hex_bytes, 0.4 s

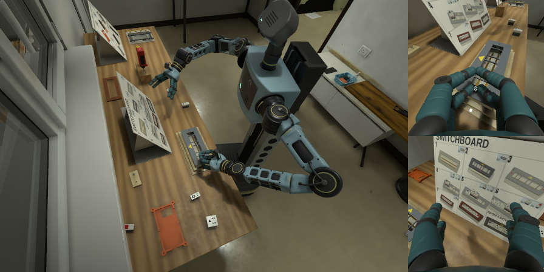R -165 734 805, -51 53 -68, -80 0 60, 112, tips 19 -66 131, 19 66 131, -19 66 131, -19 -66 131. L 68 843 471, -65 49 58, 66 1 75, 0, tips 19 6 131, 19 -7 130, -19 -11 131, -19 10 132. Base. Camera 933, 7 81 58, 100 -9 0

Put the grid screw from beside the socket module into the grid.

8008008008008008000008008008008008008008008008008008008007DC80480E7FA7F77F7FFE800800800800800800800800800800800800800800800
